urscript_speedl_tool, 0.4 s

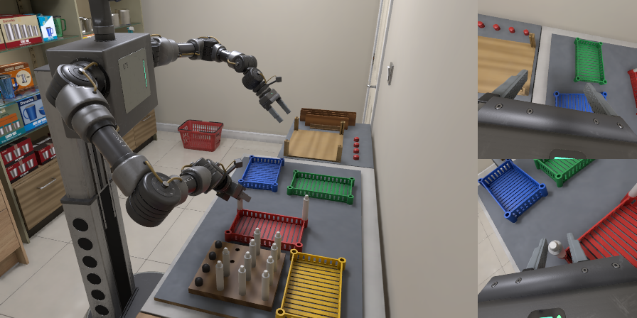R 7 690 1093, 51 70 49, 70 -1 -71, 38. L 192 537 1507, 65 71 -27, -39 0 -92, 110. Base. Camera 781, 0 45 90, 100 1 0

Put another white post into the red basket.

speedl(in_tool([0.026, 0.001, -0.095, 0.00, 0.00, 0.00]), a=5) # right
rq_move(166) # right
speedl(in_tool([0.000, 0.000, 0.000, 0.00, 0.00, 0.00]), a=5) # left
rq_move(0) # left
set_base([0.000, 0.000, 0.000])
